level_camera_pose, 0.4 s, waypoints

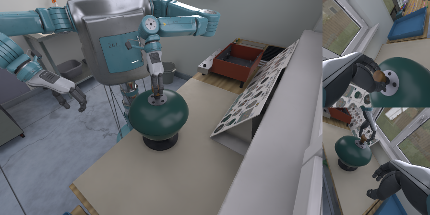R -308 351 395, 0 100 1, 99 0 -17, 39, tips 15 20 125, 24 73 125, 6 74 125. L -41 387 528, 0 100 0, -30 0 95, 35, tips 15 -21 125, 24 -70 126, 7 -71 125. Base. Camera 1492, -4 68 73, 100 5 0
R423588349500600501599500483039t500500500i500500500m500500500 L490597382500600500470500595035t500500500i500500500m500500500 B500500500

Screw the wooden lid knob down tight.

R423588349500600500599500483039t500501500 L490597383500600501518499598016t501483496i499508498m499507497
